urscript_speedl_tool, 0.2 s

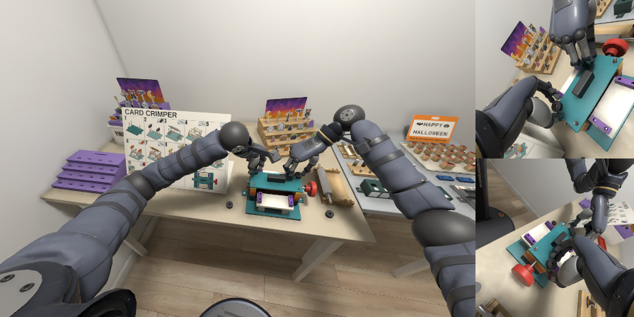R 209 407 374, 1 100 0, -99 1 -15, 25, tips 15 27 124, 24 66 124, 5 66 124, -9 40 59, -21 39 54. L 62 409 393, 0 100 0, -57 0 -82, 26, tips 16 -26 125, 24 -67 125, 6 -68 125, -10 -41 59, -22 -41 54. Base. Camera 521, 0 67 74, 100 0 0

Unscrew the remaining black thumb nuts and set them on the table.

speedl(in_tool([-0.001, -0.001, 0.003, 0.00, 0.01, 2.13]), a=5) # right
rq_move(187) # right
set_thumb([0.001, -0.007, -0.002]) # right
set_index([0.000, 0.000, 0.000]) # right
set_middle([0.000, 0.000, 0.000]) # right
set_ring([0.001, -0.002, 0.009]) # right
set_little([-0.001, -0.002, 0.006]) # right
speedl(in_tool([-0.001, 0.003, 0.000, -0.04, 0.01, 2.14]), a=5) # left
rq_move(175) # left
set_thumb([0.000, 0.000, 0.000]) # left
set_index([0.000, 0.000, 0.000]) # left
set_middle([0.000, -0.005, 0.000]) # left
set_ring([0.000, 0.001, 0.008]) # left
set_little([0.002, 0.005, 0.007]) # left
set_base([0.000, 0.000, 0.00])
